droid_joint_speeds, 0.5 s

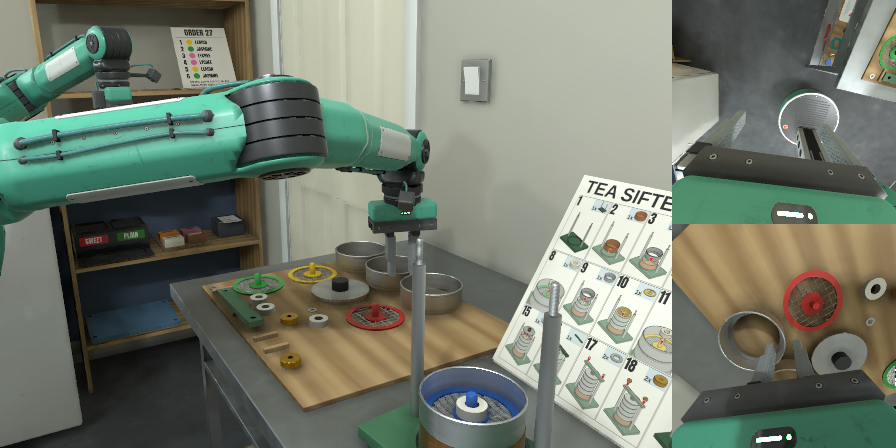R joints 100 30 -111 67 -76 78 147, 740 -248 80, 1 0 -100, -92 39 -1, 26. L joints 113 69 -83 129 115 -106 64, 390 309 274, 0 0 -100, 0 -100 0, 110. Torso joints 548. Base. Camera 164 -1005 419, 49 83 -26, 86 -51 -2

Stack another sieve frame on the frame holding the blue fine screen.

[-0.05, 0.00, -0.07, 0.00, 0.01, -0.11, -0.01, 0.76, 0.00, 0.00, 0.00, 0.00, 0.00, 0.00, 0.00, 0.00, -0.001, 0.000, 0.000, 0.000]
